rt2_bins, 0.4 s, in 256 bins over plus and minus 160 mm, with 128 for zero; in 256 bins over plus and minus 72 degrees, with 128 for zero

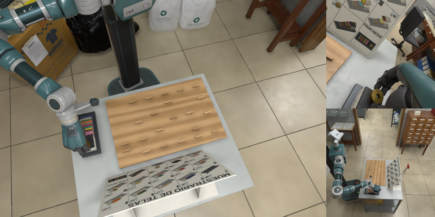R 439 -427 80, 0 -1 -100, 95 -31 0, 22, tips 15 27 125, 24 65 126, 6 63 126, -10 40 66, -21 39 59. Base. Camera 799 -317 946, -35 25 -90, 53 85 3

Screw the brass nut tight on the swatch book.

0 128 129 128 128 128 77 243 129 136 126 127 124 127 128 127 127 128 128 126 129 128 126 128 128 128
